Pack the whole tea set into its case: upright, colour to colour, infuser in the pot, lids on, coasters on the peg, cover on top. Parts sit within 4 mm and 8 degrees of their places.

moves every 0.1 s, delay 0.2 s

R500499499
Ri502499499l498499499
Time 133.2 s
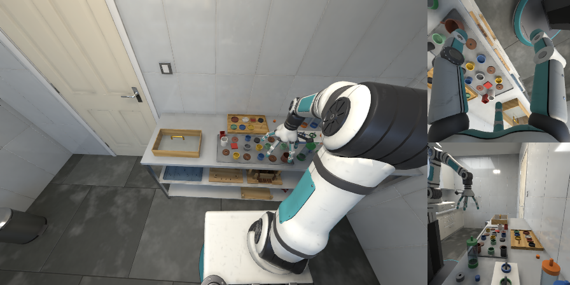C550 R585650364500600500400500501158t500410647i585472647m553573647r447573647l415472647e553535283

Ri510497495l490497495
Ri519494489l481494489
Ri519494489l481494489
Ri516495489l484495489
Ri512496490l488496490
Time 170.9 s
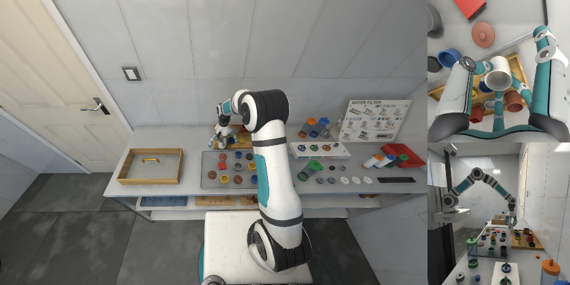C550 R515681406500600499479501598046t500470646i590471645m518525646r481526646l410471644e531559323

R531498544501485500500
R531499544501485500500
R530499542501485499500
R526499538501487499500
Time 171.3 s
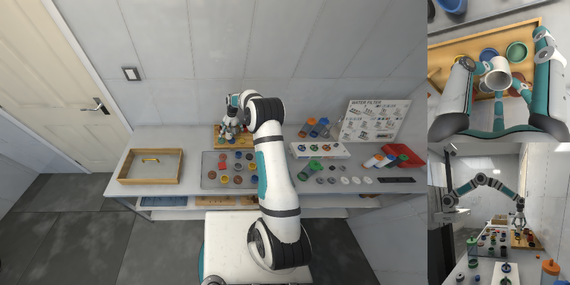C550 R529681425499600499458500591046t500470646i589471645m518525646r481526646l410471644e536571333

R522498532501489500500
R516498521501493500500
R510498512501496500500
R504498506501498500500
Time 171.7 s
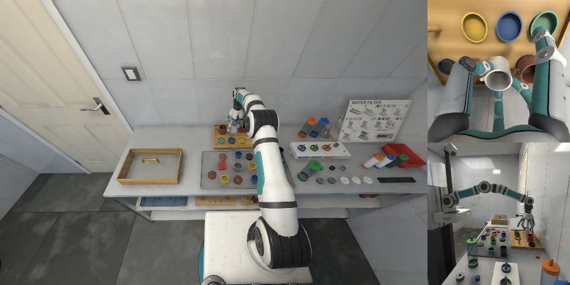C550 R540681441500600499442501581046t500470646i589471645m518525646r481526646l410471644e541588342

R502499502
hold
hold
R501499499
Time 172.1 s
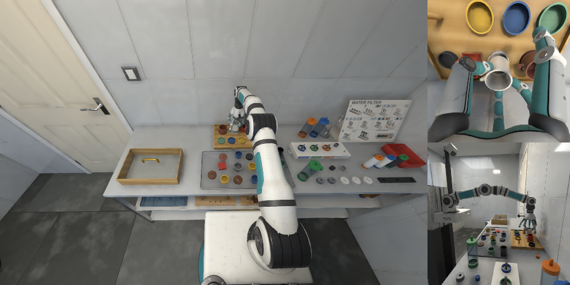C550 R541681443500600500440500580046t500470646i589471645m518525646r481526646l410471644e542594344

hold
R501499499500499500500
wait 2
R501498498
hold
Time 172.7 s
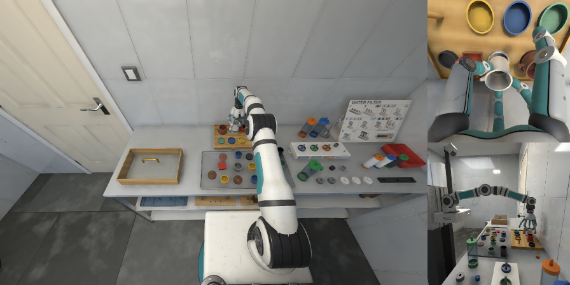C550 R541681443500600500439500579046t500470646i589471645m518525646r481526646l410471644e542595344

hold
hold
R501502498
R501504498
R501505498
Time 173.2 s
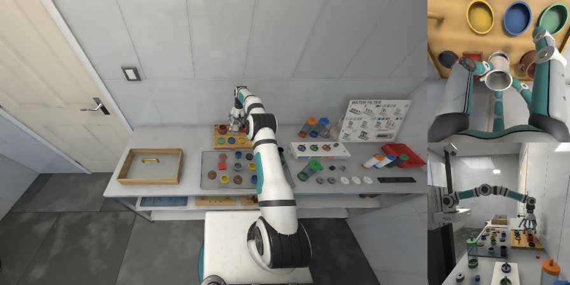C550 R541681443500600500439500579046t500470646i589471645m518525646r481526646l410471644e542594344

R501506499
R501507498
R501508498
R501507499t500516493m492487494l501500501
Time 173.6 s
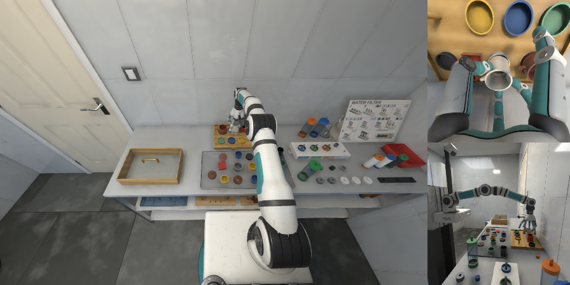C550 R542684443500600500439500579046t500470646i589471645m518525646r481526646l410471644e542595344

R501507499
R500505499
R500503499
R501500499
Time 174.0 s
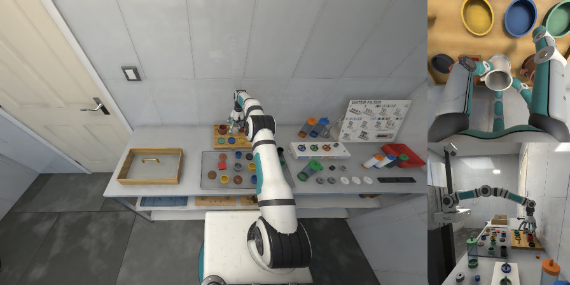C550 R542687443500600500439500579046t500470646i589471645m518525646r481526646l410471645e542597345

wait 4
Rt500508497m495493497r504493497
Rt500499500m500499500r500499500
Rm500501500r500501500
Rm501501500r500501500
Rt500500499r500501500
Rt500499500m501501500r499501500
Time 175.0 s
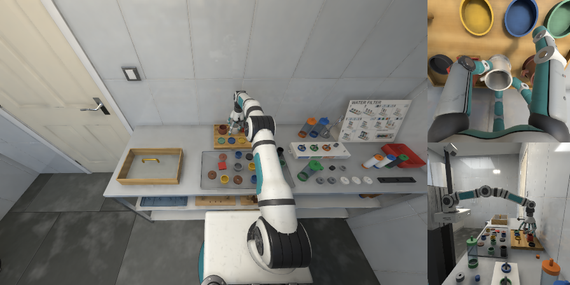C550 R542688443500600500439500579049t500468647i589471645m520526647r481528647l411471645e542598345

Rt500495500i502500499m503504500r497504500l498500499
Rt500494500i512496493m503505499r496504499l488496493
Rt500495500i513496492m502503500r497503500l484495490
Ri513496492r499500500l484495490
Ri512496491l488496491
Ri511497492l491497493
